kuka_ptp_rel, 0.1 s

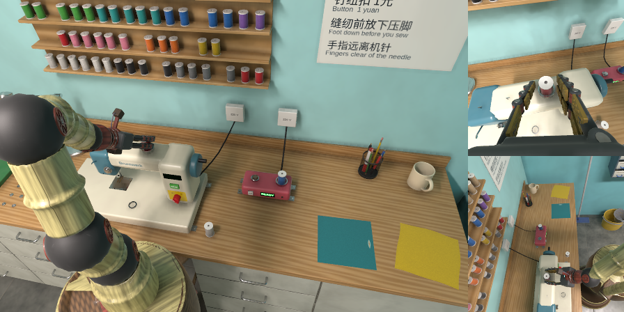R joints -76 -20 26 131 -84 28 -67, 268 413 334, 58 43 -69, 59 -81 0, 50. Torso joints 304. Camera 101 -514 1126, 35 61 -71, 84 -54 -5

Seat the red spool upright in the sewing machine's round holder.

PTP_REL {A1 -1.10, A2 -0.68, A3 -3.35, A4 1.41, A5 4.86, A6 1.44, A7 -4.72}
